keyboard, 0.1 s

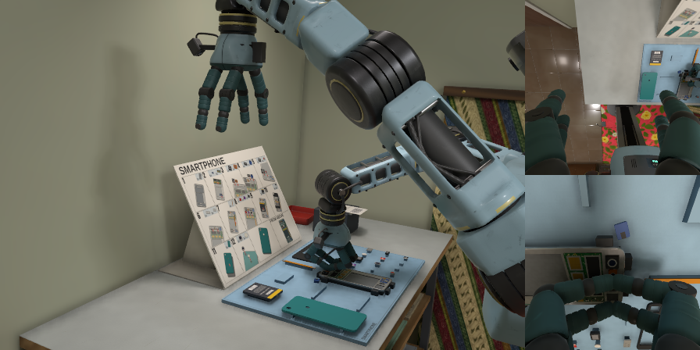R 191 481 1190, 7 99 13, -88 0 48, 0, tips 18 -4 106, 19 6 106, -19 5 109, -19 -5 109. L -41 87 840, 0 100 0, 48 0 88, 112, tips 19 66 131, 19 -66 131, -19 -66 131, -19 66 131. Base. Camera 497, 1 21 98, 100 -5 0

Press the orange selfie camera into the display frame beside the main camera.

R> d1 r10 w1
